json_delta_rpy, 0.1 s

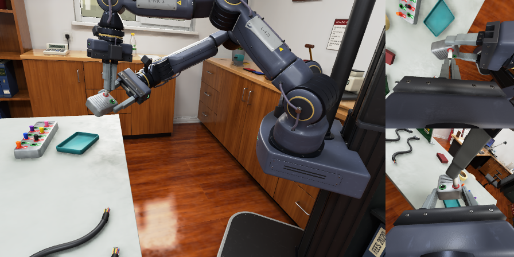R 619 326 163, 32 87 -36, 84 -10 53, 59. L 604 342 217, 1 12 -99, -51 -85 -11, 4. Camera 149 883 396, 30 -87 -40, -93 -36 9

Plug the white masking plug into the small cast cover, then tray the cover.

{"right": {"grip": 0.45}, "left": {"position": {"x": 1.2, "y": -0.5, "z": -1.4}, "grip": 0.06}}
